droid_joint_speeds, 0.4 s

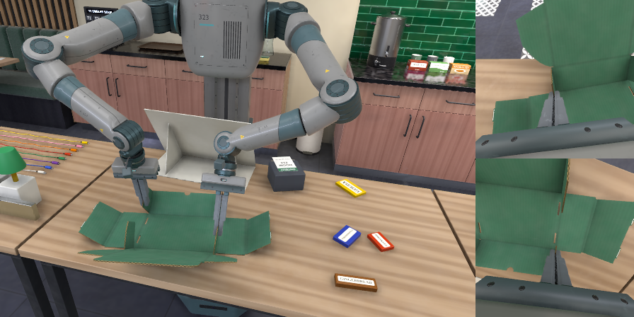R joints 77 36 -115 102 82 -63 66, 493 -190 67, -17 3 -99, 4 -100 -3, 2. L joints 70 23 -115 106 27 -69 109, 599 69 65, 52 -3 -85, 2 -100 5, 2. Torso joints 894. Base. Camera 1335 181 724, -87 -7 -48, -11 99 4

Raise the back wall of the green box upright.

[-0.04, -0.12, 0.05, -0.33, 0.35, -0.19, -0.31, 1.00, -0.16, -0.03, -0.06, 0.06, -0.48, -0.26, 0.18, 1.00, 0.001, 0.000, 0.000, 0.000]
